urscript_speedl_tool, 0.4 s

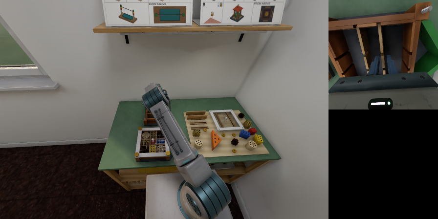R -63 718 690, 0 100 0, -6 0 100, 20. Base. Camera 772, 0 72 70, 100 0 0

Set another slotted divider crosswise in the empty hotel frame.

speedl(in_tool([-0.087, -0.009, -0.097, 0.00, 0.00, 0.00]), a=5)
rq_move(209)
set_base([0.000, 0.000, 0.000])
